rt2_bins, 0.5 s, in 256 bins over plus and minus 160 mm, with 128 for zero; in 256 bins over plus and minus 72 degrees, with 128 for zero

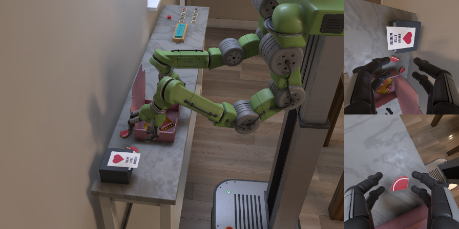R 461 -192 60, -19 -41 -89, -90 43 0, 63, tips 18 -49 147, 18 30 147, -18 30 147, -18 -49 147. L 547 258 184, 47 -12 -87, 88 0 47, 49, tips 18 33 147, 18 -32 147, -18 -33 147, -18 33 147. Base. Camera 321 1313 1154, 8 -77 -64, -100 -10 0

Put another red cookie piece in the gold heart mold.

0 126 131 103 127 127 129 128 128 128 128 128 128 128 128 128 128 128 128 128 128 128 128 128 128 128 154 128 128 128 128 128 128 128 128 128 128 128 128 128 128 128
